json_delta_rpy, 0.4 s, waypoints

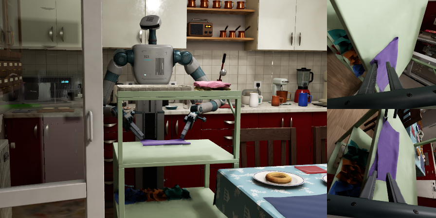R 449 -141 836, 60 55 -58, 69 0 72, 28. L 457 136 836, 61 -54 -58, 69 1 72, 28. Base. Camera 2793 -467 1301, -97 20 -12, 20 98 1

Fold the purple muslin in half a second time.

{"right": {"position": {"x": -35.7, "y": -10.4, "z": 18.7}, "rotation": {"roll": 0.0, "pitch": -0.1, "yaw": 0.0}}, "left": {"position": {"x": -36.0, "y": 11.0, "z": 18.2}}, "base": {"forward": 0.0, "left": 0.1, "turn_left": 0.0}}
